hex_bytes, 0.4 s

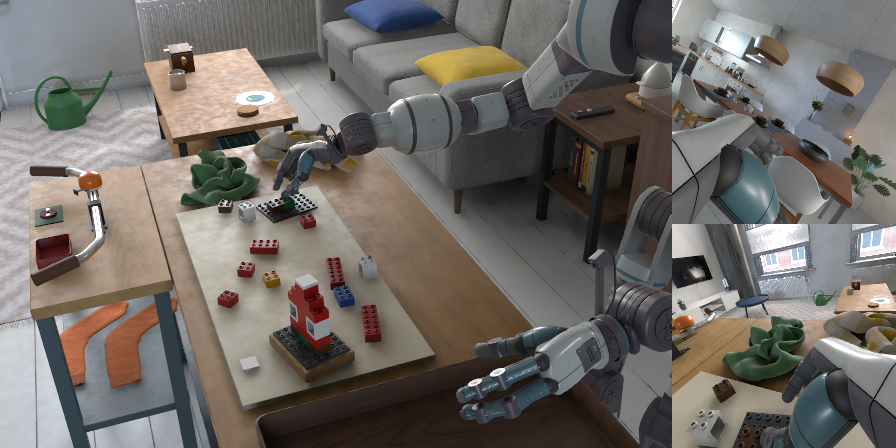R -174 979 1800, -57 75 -33, -47 2 88, 24, tips 30 27 153, 22 90 155, 8 54 93. L 163 743 824, -90 39 19, 29 22 93, 119, tips 21 14 152, 30 -130 154, 6 -130 154. Base. Camera 1030, -2 52 86, 100 4 0

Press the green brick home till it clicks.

8008157BA800800800C9F7EA7F1807800800800800800800800800800800800800000800800800800800800800800800800800800
